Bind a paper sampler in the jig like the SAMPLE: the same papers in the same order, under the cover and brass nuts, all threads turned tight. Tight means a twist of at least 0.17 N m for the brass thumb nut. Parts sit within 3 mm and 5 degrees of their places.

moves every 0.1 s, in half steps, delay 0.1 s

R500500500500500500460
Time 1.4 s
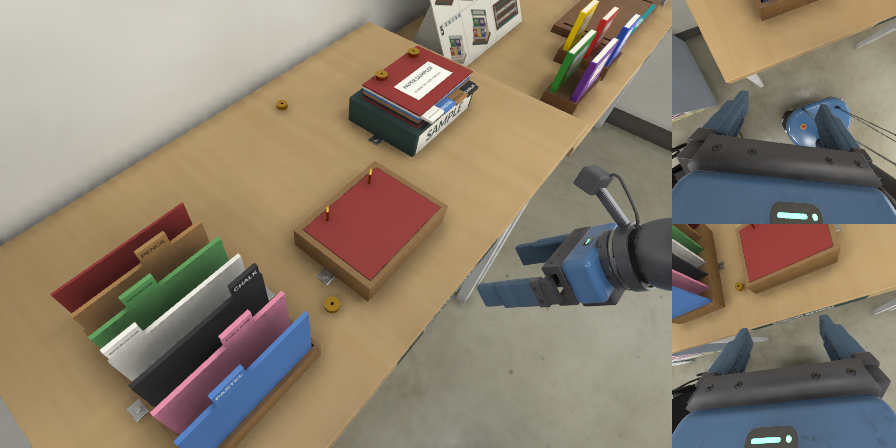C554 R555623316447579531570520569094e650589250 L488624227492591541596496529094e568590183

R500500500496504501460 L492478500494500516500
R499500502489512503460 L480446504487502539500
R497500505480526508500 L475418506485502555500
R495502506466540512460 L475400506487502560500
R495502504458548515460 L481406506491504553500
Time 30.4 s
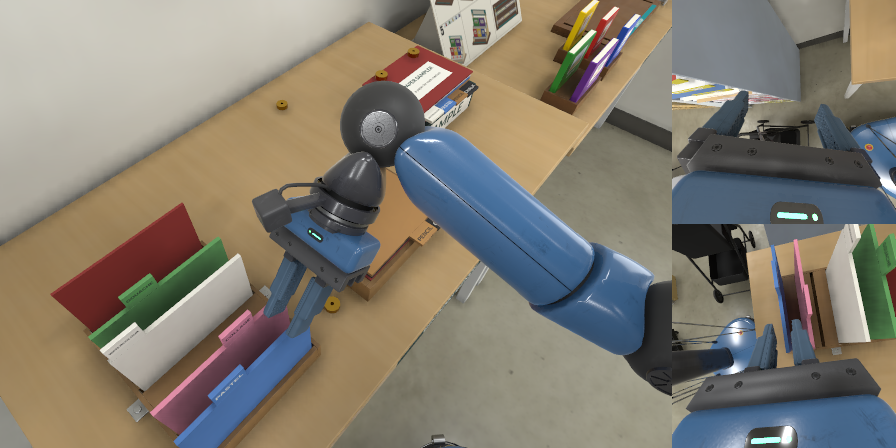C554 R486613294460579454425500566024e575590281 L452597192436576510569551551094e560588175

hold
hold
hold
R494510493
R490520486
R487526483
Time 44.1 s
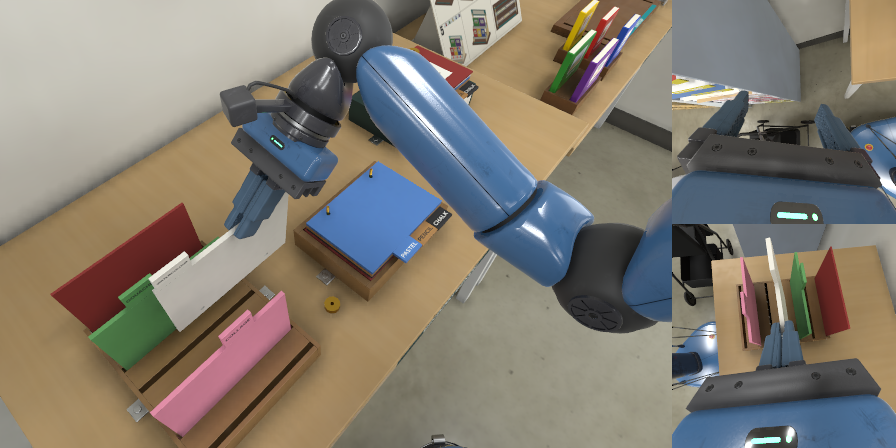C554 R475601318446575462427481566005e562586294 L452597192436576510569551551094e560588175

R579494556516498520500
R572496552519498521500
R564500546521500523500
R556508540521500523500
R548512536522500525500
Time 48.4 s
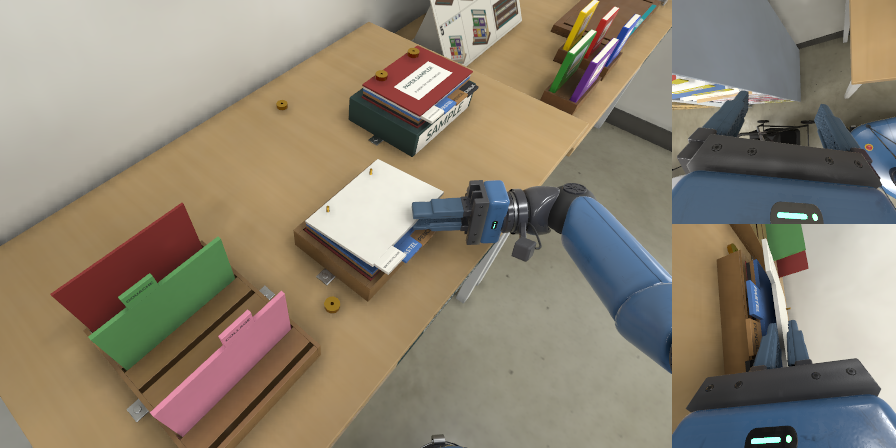C554 R530634348401511502489401510014e586591275 L452597192436576510569551551094e560588175

R529502491
R537500491
R537492491
R522474496494500493500
R502458501488500487510
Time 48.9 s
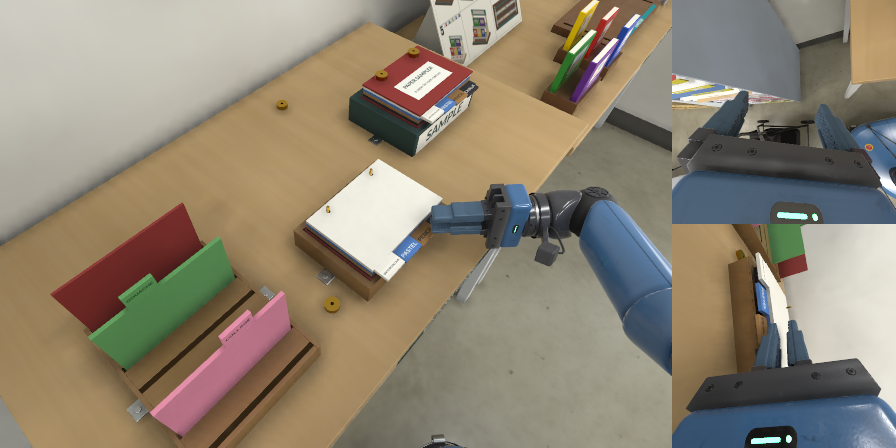C554 R538633345401512502489401511014e586591274 L452597192436576510569551551094e560588175

R492446507482500480500
R484438511478498475500
R479440515478498475500
R476444518478500475500
R469452516478500475500
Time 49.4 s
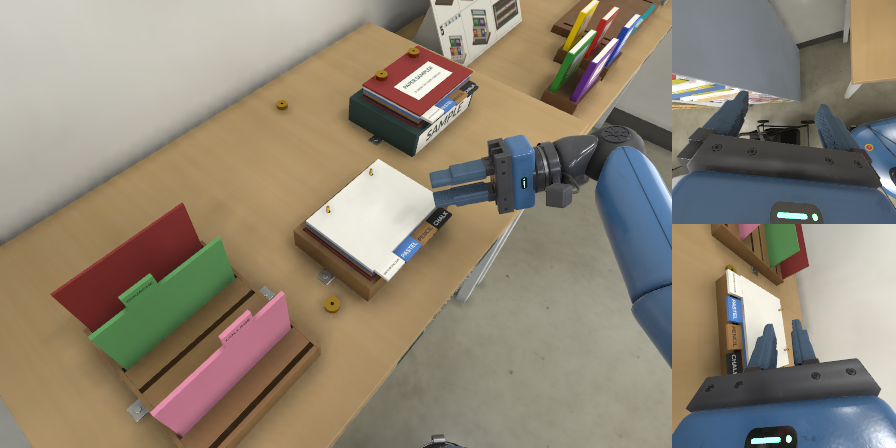C554 R535618348405532497468410528024e585591270 L452597192436576510569551551094e560588175

R460458512478500475500
R447466505479500477500
R437474498479500477500
R424482489479500479500
R414488486481500479500
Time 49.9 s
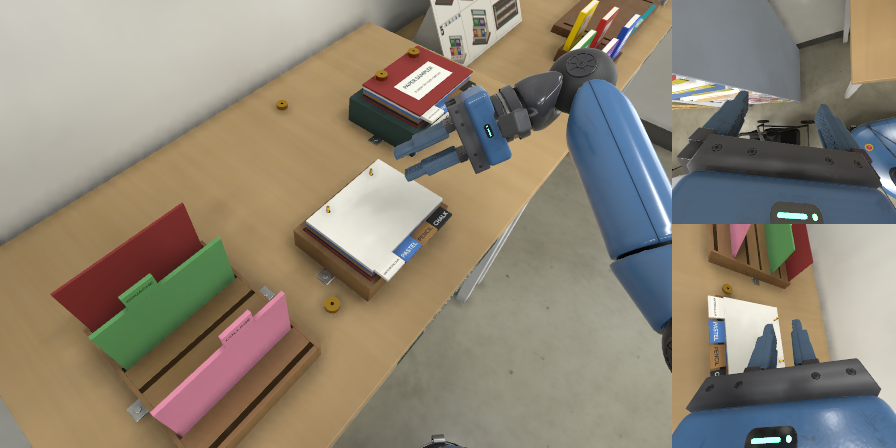C554 R520608350415552488449427546024e585591278 L452597192436576510569551551094e560588175

R411494483481500479500
R409496481482500480500
R407496482482500480500
R407496482481500479500
R406496480481500479500
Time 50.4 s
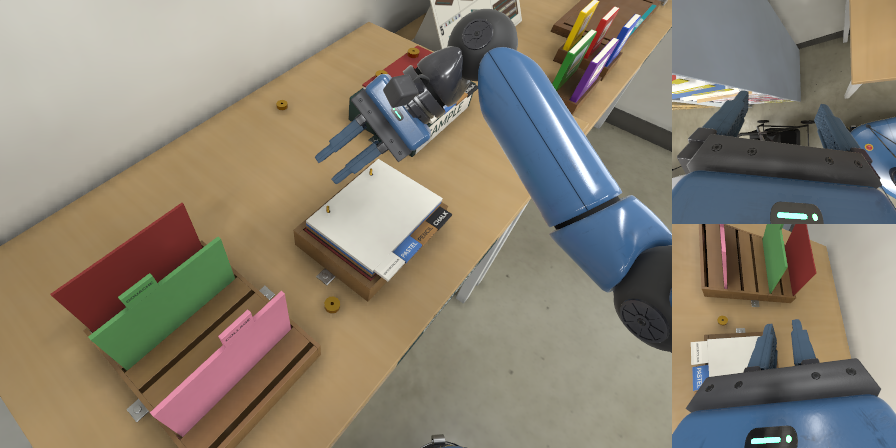C554 R495606345427565477436448557024e578589290 L452597192436576510569551551094e560588175

R406496480481500479500
R406496480481500479500
R406494480482500480500
R408494480482500480500
R409494481482500480500
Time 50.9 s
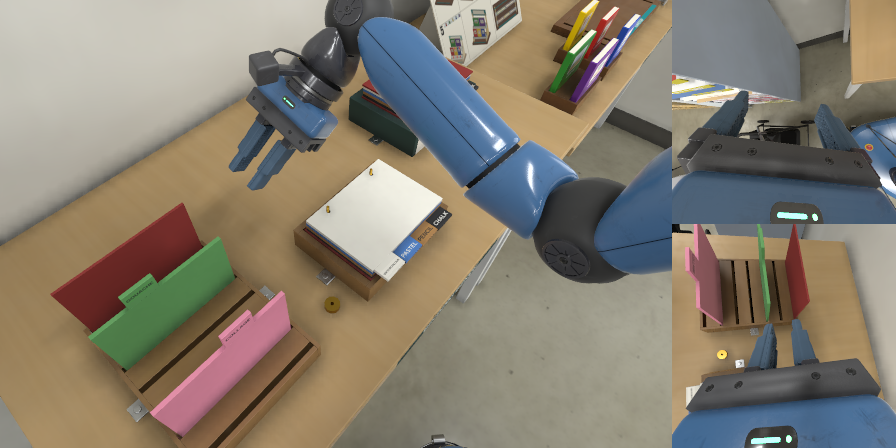C554 R468605340442573464428474564024e559582304 L452597192436576510569551551094e560588175

R409494481484500480500
R413496480484500480500
R422504477487502483500
R436514475490502488500
R453528475494500493500
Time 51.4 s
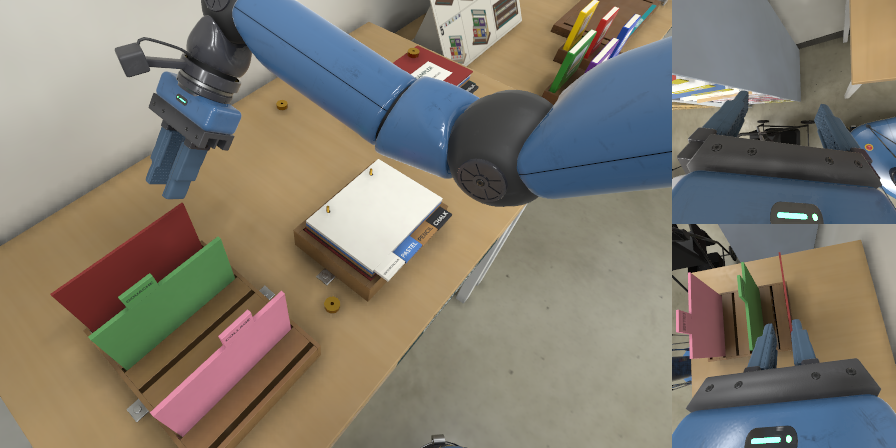C554 R444606334455576453425498566024e536566313 L452597192436576510569551551094e560588175

R468534476
R482528482
R490518488
R496510495
hold
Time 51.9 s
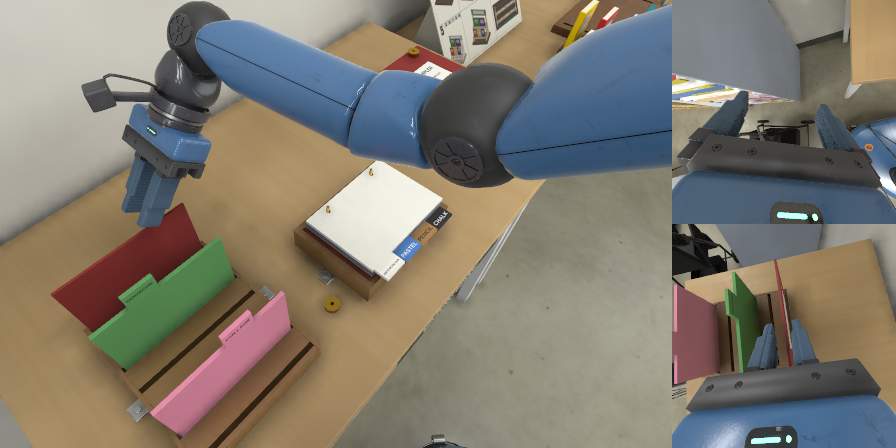C554 R437613329457576451425500566024e529560313 L452597192436576510569551551094e560588175

hold
hold
R494510493
R488520487
R484524482
R484526482
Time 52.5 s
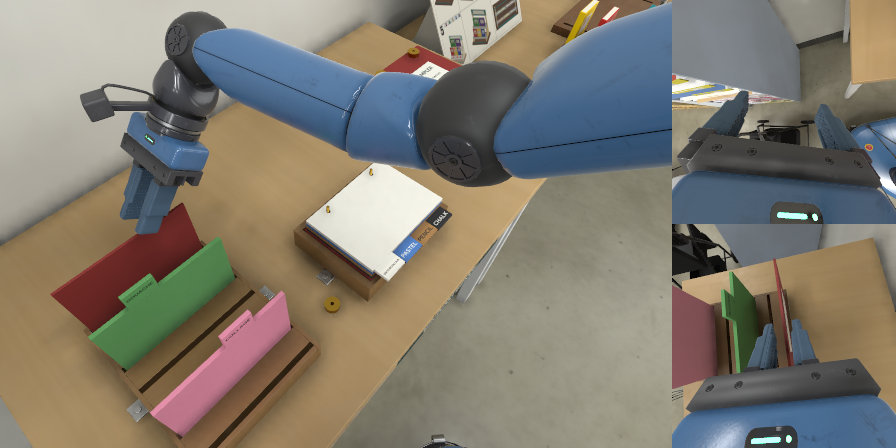C554 R436615328457576451425500566024e528559313 L452597192436576510569551551094e560588175

R487522485
R493514490
R496506495
hold
R500500500
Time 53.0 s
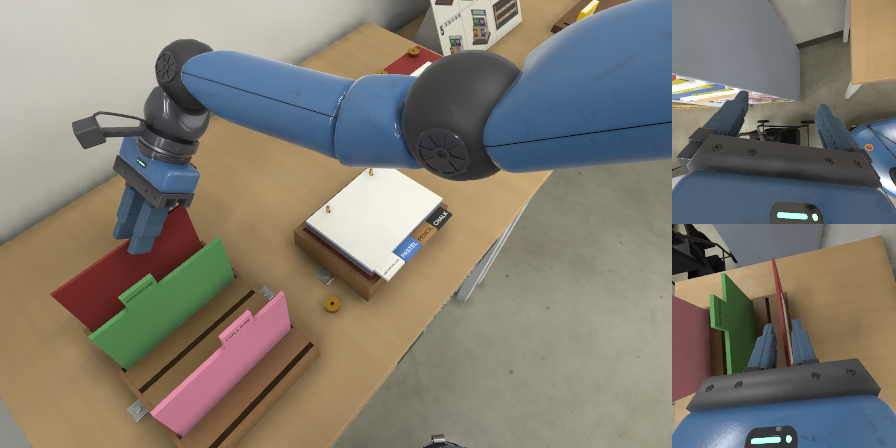C554 R433620324457576451425500566024e525556312 L452597192436576510569551551094e560588175

R500500500500500500476
hold
hold
hold
hold
hold
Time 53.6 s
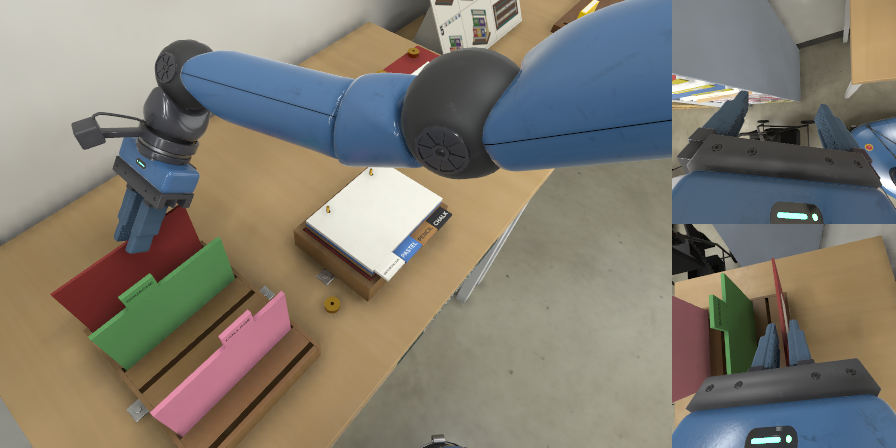C554 R433620324457576451425500566010e525556312 L452597192436576510569551551094e560588175

hold
hold
R500486500
R500472500
R502452499
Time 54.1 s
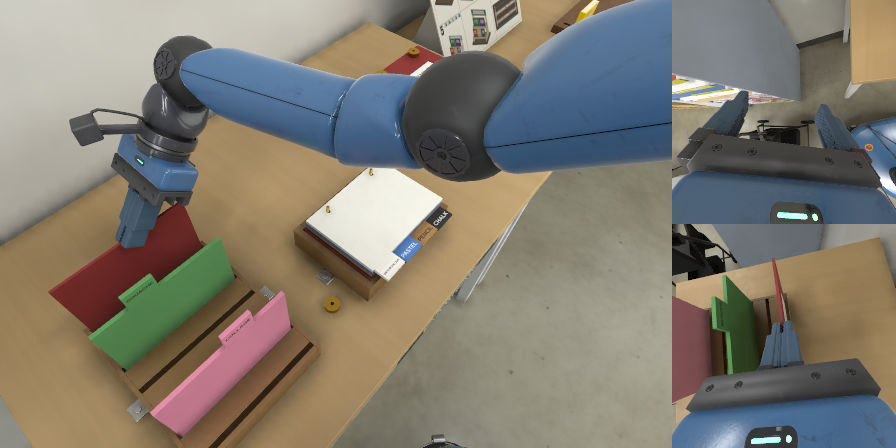C554 R433618324457576451425500566003e525557312 L452597192436576510569551551094e560588175

R504438501
R516438510501500504500
R529446520504500507500
R553462536510500512500
R573474549513500517500
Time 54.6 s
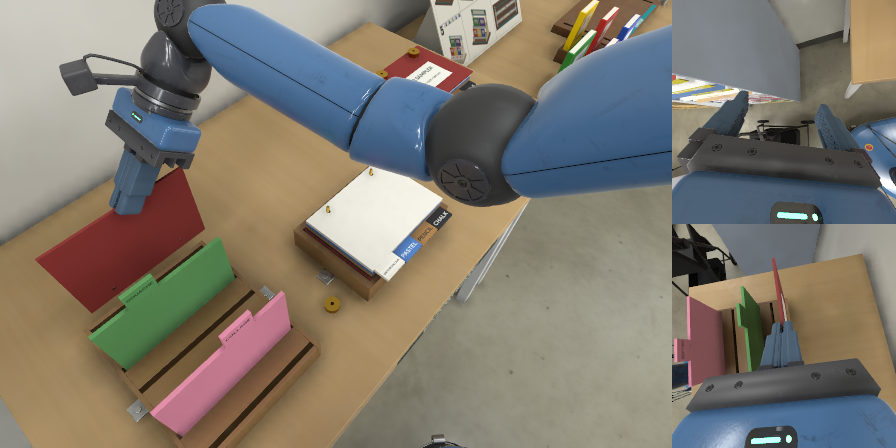C554 R438603327454576454425495566003e530563311 L452597192436577510569551551094e560588175

R584482556514500519500
R584484558516498518500
R586488556516498520500
R584494550516500520500
R580498538519500521500
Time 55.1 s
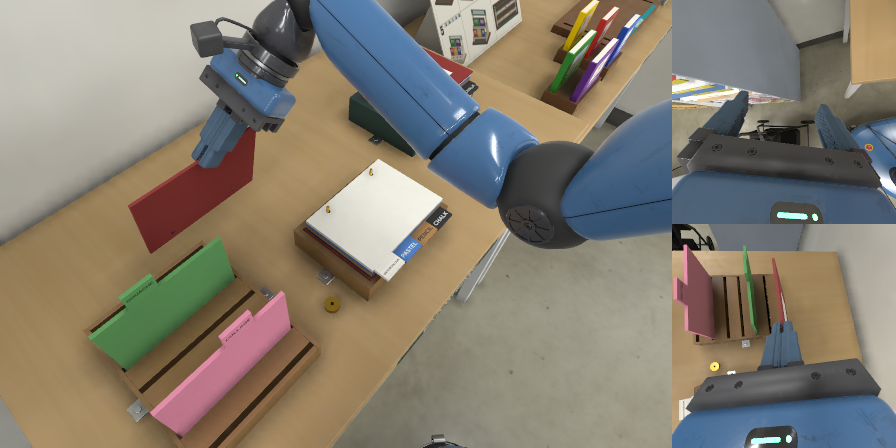C554 R461599343440572465428472564003e549576309 L452597192436576510569551551094e560588175

R580502528521500523500
R577508514520500525500
R576512504520500525500
R574518497522500525500
R573522493525500526500
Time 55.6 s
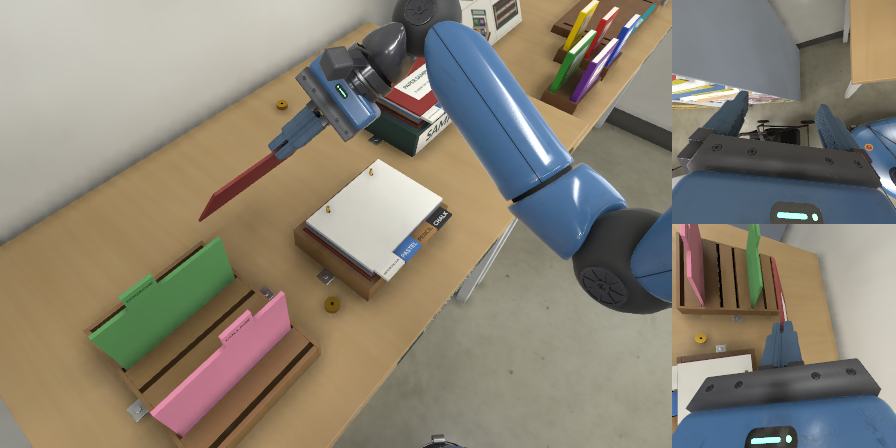C554 R483601348425562479438444555003e569586298 L452597192436576510569551551094e560588175

R570526491523500529500
R569528492523500527500
R567528493525500526500
R567530494525498526500
R565532495523498527500
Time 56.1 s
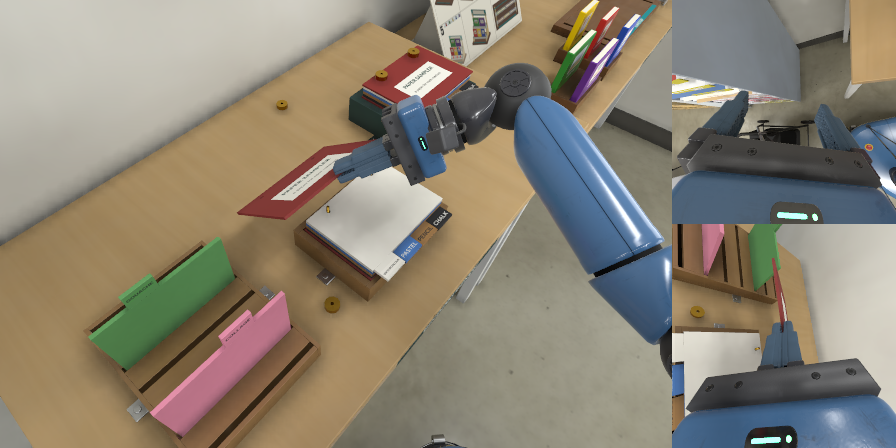C554 R503608345411544492456419539003e584591278 L452597192436576510569551551094e560588175

R564534498523500527500
R562534498525500528500
R558536499525500528500
R557536502523500527500
R553536503522500525500
